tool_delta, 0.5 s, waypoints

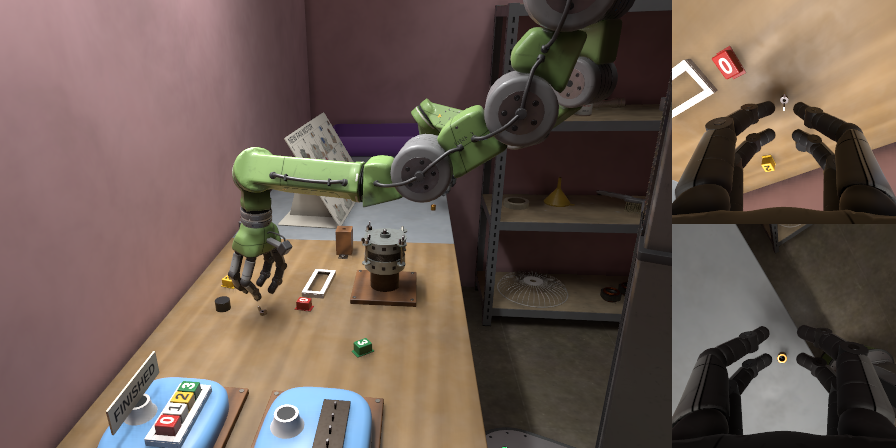R 305 496 1515, 22 94 27, 79 0 -62, 30, tips 18 -23 146, 18 23 146, -18 23 146, -18 -23 146. L -176 501 916, -8 99 7, -68 0 -74, 20, tips 18 18 147, 18 -18 147, -18 -18 147, -18 18 147. Base. Camera 563, -1 37 93, 100 4 0

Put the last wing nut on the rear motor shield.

R500500500500499500501t500500500i500500500m500501500r500500500 L504500542500500500499t500500500i500500500m500500500r500500500 B500500500
